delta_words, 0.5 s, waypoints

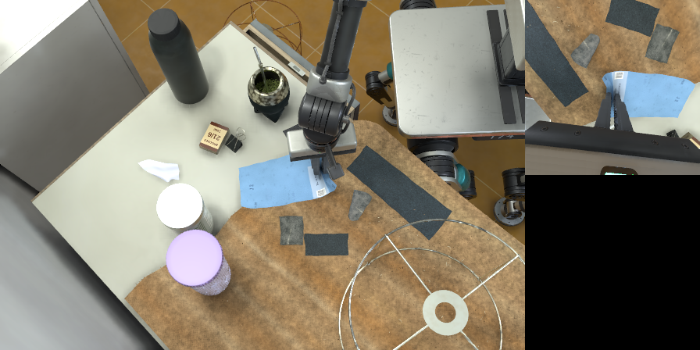R 23 1189 445, -1 100 0, -99 -1 -12, 7. Camera 1209, -8 94 34, 100 9 0

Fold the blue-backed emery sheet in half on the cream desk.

R right 5 up 29 near 1 tipright 3 close 3
